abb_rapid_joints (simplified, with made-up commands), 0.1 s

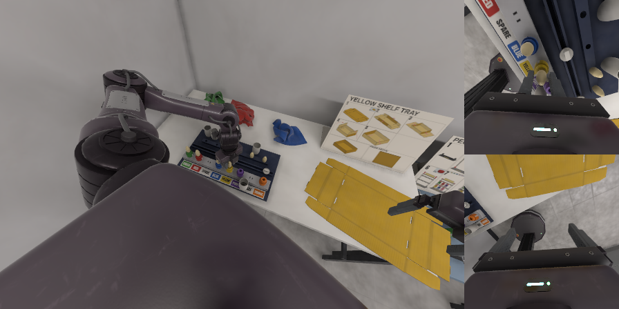R joints -46 134 49 112 -73 24 149, 452 -239 1140, 0 0 -100, 0 -100 0, 110. L joints 59 71 -87 113 -69 -19 -151, 356 310 901, 0 0 -100, 99 -16 0, 31. Torso joints 844. Base. Head 44 57. Camera 106 49 1542, 39 38 -84, 69 -72 0
T_ROB_R: MoveAbsJ [-46.1,133.8,49.1,112.4,-72.8,24.0,149.2], v10, fine, tool0;
T_ROB_R: g_MoveTo 110.0;
T_ROB_L: MoveAbsJ [58.9,71.5,-87.2,113.4,-68.6,-19.5,-151.1], v10, fine, tool0;
T_ROB_L: g_MoveTo 31.5;
Set_torso [844.4];
Set_base [0.0,0.0,0.0];
Set_head [43.9,57.0];

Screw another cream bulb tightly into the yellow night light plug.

T_ROB_L: MoveAbsJ [58.8,71.6,-87.2,113.4,-68.4,-19.5,-151.2], v10, fine, tool0;
Set_base [0.0,0.1,0.0];
Set_head [43.8,57.0];
